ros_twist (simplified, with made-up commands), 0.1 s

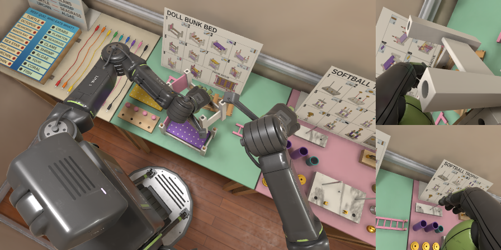R 476 -125 1207, 0 -1 -100, 100 0 0, 96, tips 15 -12 123, 21 106 124, 4 106 125, -13 107 122, -28 104 102. L 447 116 961, -1 27 -96, -100 4 2, 96, tips 15 21 119, 22 -113 120, 4 -112 123, -12 -105 122, -28 -103 102. Base. Camera 191 -138 1829, 20 24 -95, 75 -66 -1

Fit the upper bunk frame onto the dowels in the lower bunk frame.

right_twist: {linear: {x: 0.013, y: -0.020, z: -0.007}, angular: {x: 0.02, y: 0.02, z: 0.00}}
right_gripper: {position: 0.096}
right_thumb: {thumb_x: 0.000, thumb_y: 0.000, thumb_z: 0.000}
right_index: {index_x: 0.000, index_y: 0.000, index_z: 0.000}
right_middle: {middle_x: 0.000, middle_y: 0.000, middle_z: 0.000}
right_ring: {ring_x: 0.000, ring_y: 0.000, ring_z: 0.000}
right_little: {little_x: 0.000, little_y: 0.000, little_z: 0.000}
left_twist: {linear: {x: 0.010, y: -0.016, z: -0.003}, angular: {x: 0.00, y: 0.00, z: 0.00}}
left_gripper: {position: 0.096}
left_thumb: {thumb_x: 0.000, thumb_y: 0.000, thumb_z: 0.000}
left_index: {index_x: 0.000, index_y: 0.000, index_z: 0.000}
left_middle: {middle_x: 0.000, middle_y: 0.000, middle_z: 0.000}
left_ring: {ring_x: 0.000, ring_y: 0.000, ring_z: 0.000}
left_little: {little_x: 0.000, little_y: 0.000, little_z: 0.000}
cmd_vel: {linear: {x: 0.003, y: -0.007}, angular: {z: 0.00}}
